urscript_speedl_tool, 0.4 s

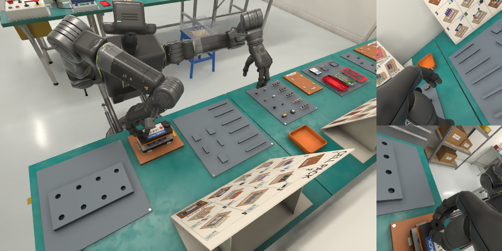R -141 555 446, 0 100 0, -97 0 24, 18, tips 15 29 124, 23 63 125, 6 62 125, -10 43 56, -22 42 51. L 292 491 700, -1 100 0, -51 0 86, 74, tips 15 -2 124, 24 -91 126, 7 -91 125, -10 -40 66, -21 -39 59. Base. Camera 639, 4 75 66, 100 -5 0

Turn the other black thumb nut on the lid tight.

speedl(in_tool([0.000, 0.000, 0.000, 0.00, -0.01, -0.10]), a=5) # right
rq_move(207) # right
set_thumb([-0.006, -0.042, 0.011]) # right
set_index([0.001, 0.022, 0.005]) # right
set_middle([0.001, 0.016, 0.005]) # right
set_ring([0.000, 0.000, 0.000]) # right
set_little([0.000, 0.000, 0.000]) # right
speedl(in_tool([0.001, 0.000, 0.000, 0.00, 0.00, 0.00]), a=5) # left
rq_move(60) # left
set_thumb([0.000, 0.000, 0.000]) # left
set_index([0.000, 0.000, 0.000]) # left
set_middle([0.000, 0.000, 0.000]) # left
set_ring([0.000, 0.000, 0.000]) # left
set_little([0.000, 0.000, 0.000]) # left
set_base([0.000, 0.000, 0.000])
